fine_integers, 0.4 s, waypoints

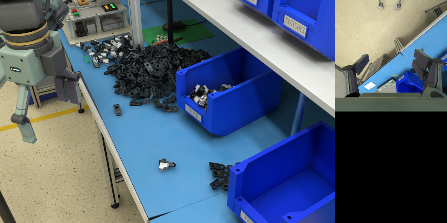R 536 32 339, 0 0 -100, -2 100 0, 106. Camera 929 -358 731, -32 73 -61, 93 37 -4
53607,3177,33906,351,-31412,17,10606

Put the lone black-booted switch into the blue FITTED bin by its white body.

56670,9939,28408,7301,-30596,-385,6039
